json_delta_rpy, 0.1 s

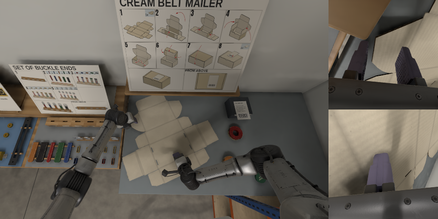R 265 -85 16, 68 20 -70, 67 19 71, 0. L 490 153 29, 8 -27 -96, 27 -92 28, 46. Base. Head -8 69. Camera 216 -8 887, 36 -5 -93, -14 -99 0

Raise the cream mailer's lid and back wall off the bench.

{"left": {"position": {"x": -0.2, "y": 1.6, "z": -0.4}, "rotation": {"roll": -5.9, "pitch": -1.6, "yaw": 0.0}, "grip": 0.46}}
